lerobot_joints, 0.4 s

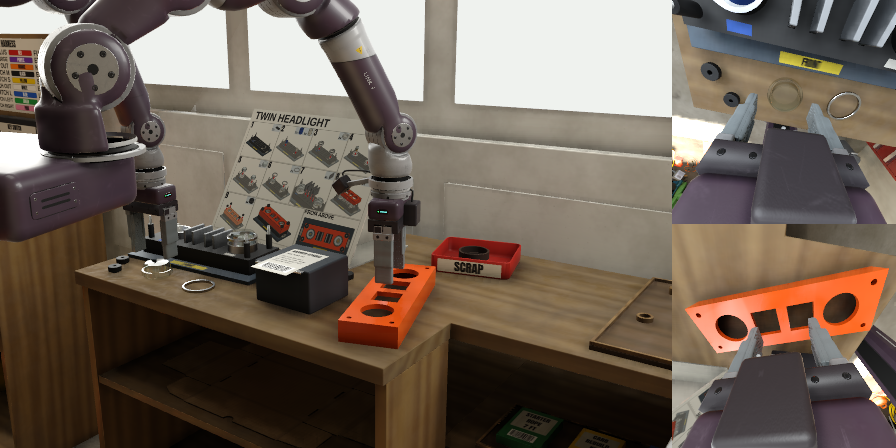R joints 40 47 32 71 0 29 45, 402 -476 74, 0 0 -100, -100 -9 0, 67. L joints -30 41 40 81 0 18 21, 398 -8 56, 1 0 -100, -16 -99 0, 72. Torso joints 851. Base. Camera -675 -856 470, 88 39 -27, 40 -92 -1
{"right_j1.pos": 40.0, "right_j2.pos": 47.5, "right_j3.pos": 32.0, "right_j4.pos": 70.9, "right_j5.pos": -0.1, "right_j6.pos": 29.4, "right_j7.pos": 44.9, "right_grip.pos": 71, "left_j1.pos": -30.2, "left_j2.pos": 41.1, "left_j3.pos": 39.5, "left_j4.pos": 80.9, "left_j5.pos": -0.2, "left_j6.pos": 17.8, "left_j7.pos": 21.3, "left_grip.pos": 77, "t1.pos": 851.5, "forward.pos": 0.0, "left.pos": 0.0, "turn_left.pos": 0.0}

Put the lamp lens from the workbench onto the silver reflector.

{"right_j1.pos": 40.0, "right_j2.pos": 47.5, "right_j3.pos": 31.9, "right_j4.pos": 70.8, "right_j5.pos": -0.1, "right_j6.pos": 29.5, "right_j7.pos": 45.0, "right_grip.pos": 71, "left_j1.pos": -29.9, "left_j2.pos": 43.3, "left_j3.pos": 39.5, "left_j4.pos": 79.3, "left_j5.pos": 1.5, "left_j6.pos": 17.5, "left_j7.pos": 19.3, "left_grip.pos": 77, "t1.pos": 851.5, "forward.pos": 0.0, "left.pos": 0.0, "turn_left.pos": 0.0}
